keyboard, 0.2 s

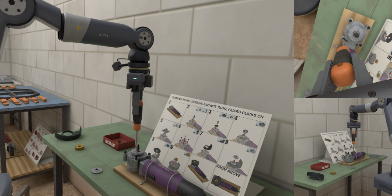R -23 164 708, 1 100 0, 18 0 98, 31. Camera 411, 1 17 98, 100 -6 0

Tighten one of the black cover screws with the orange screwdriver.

> x31
